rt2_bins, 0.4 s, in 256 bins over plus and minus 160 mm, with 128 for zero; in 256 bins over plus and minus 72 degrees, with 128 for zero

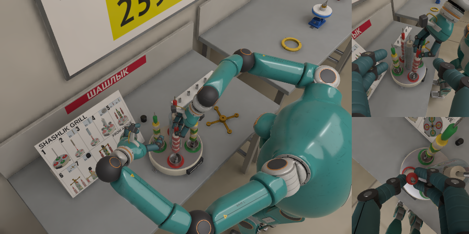R 445 200 311, 39 19 -90, 52 -85 4, 8, tips 0 -13 145, 12 14 146, -12 11 147. L 472 346 451, 9 -88 -47, -100 -10 0, 73, tips 0 45 146, 12 -44 147, -12 -44 147. Base. Camera 91 804 1334, 31 -51 -80, -86 -51 0

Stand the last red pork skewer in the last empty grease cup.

0 129 128 120 128 128 128 255 128 128 128 128 128 128 128 128 128 128 128 128 128 128 128 107 128 128 128 128 128 128 128 128 128 128 128 128
